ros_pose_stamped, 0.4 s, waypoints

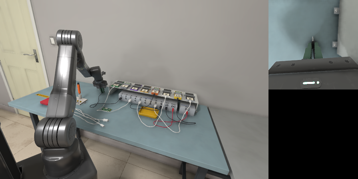R 474 486 16, 30 24 -92, 63 -78 0, 8. Base. Camera 44 -508 505, 57 72 -40, 80 -60 5
pose: {position: {x: 0.4742, y: 0.4859, z: 0.0159}, orientation: {x: -0.924, y: -0.328, z: -0.185, w: 0.064}}
gripper: {position: 0.0080}
base: {forward: 0.0000, left: 0.0000, turn_left: 0.000}

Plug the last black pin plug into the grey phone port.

pose: {position: {x: 0.4738, y: 0.4847, z: 0.0320}, orientation: {x: -0.924, y: -0.328, z: -0.186, w: 0.065}}
gripper: {position: 0.0000}
base: {forward: 0.0002, left: 0.0001, turn_left: 0.000}
